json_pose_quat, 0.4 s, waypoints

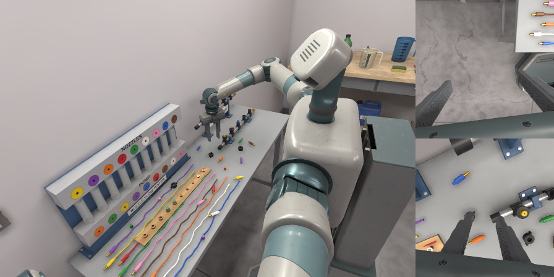R 559 -396 101, 4 -4 -100, -65 -76 0, 45. L 397 602 261, 0 0 -100, 0 -100 0, 128. Base. Camera 75 613 876, 38 -73 -57, -91 -40 -9
{"right": {"position": [0.559, -0.396, 0.101], "rotation": [0.013, 0.938, -0.346, 0.027], "gripper": 0.045}, "left": {"position": [0.397, 0.602, 0.261], "rotation": [0.000, 1.000, 0.001, -0.001], "gripper": 0.128}, "base": [0.000, 0.000, 0.000]}

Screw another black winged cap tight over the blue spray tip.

{"right": {"position": [0.587, -0.274, 0.096], "rotation": [0.012, 0.961, -0.272, 0.043], "gripper": 0.051}}
